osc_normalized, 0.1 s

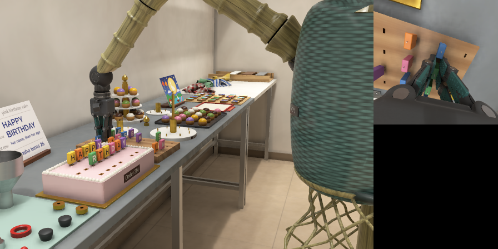R 786 -474 57, 1 0 -100, 90 -44 1, 11. Base. Camera 542 973 447, -5 -97 -23, -100 6 0

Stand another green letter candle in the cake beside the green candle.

[0.002, -0.003, 0.053, 0.000, 0.000, 0.000, 0.99, 0.000, 0.000, 0.000]
